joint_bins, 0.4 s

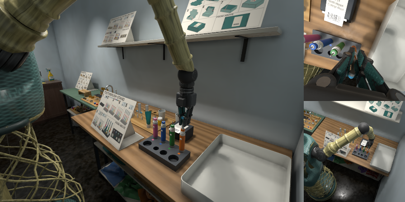R joints 141 40 -20 102 -30 -29 -12, 596 -651 1007, 0 0 -100, -5 -100 0, 11. Torso joints 813. Base. Camera 7 -945 1335, 72 62 -32, 65 -76 -2

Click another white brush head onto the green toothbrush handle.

127 128 128 128 128 128 128 59 128 128 128 128
